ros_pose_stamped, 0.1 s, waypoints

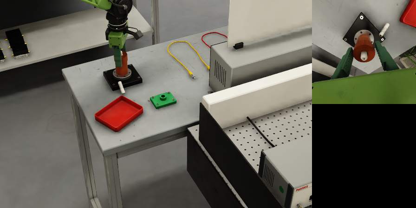R 932 127 88, 0 0 -100, -67 -74 0, 59. Camera 222 -1301 1191, 39 66 -64, 84 -53 -3
pose: {position: {x: 0.9318, y: 0.1267, z: 0.0884}, orientation: {x: 0.933, y: -0.361, z: 0.000, w: 0.001}}
gripper: {position: 0.0595}

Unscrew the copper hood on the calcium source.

pose: {position: {x: 0.9314, y: 0.1268, z: 0.0874}, orientation: {x: 0.814, y: -0.580, z: 0.000, w: 0.001}}
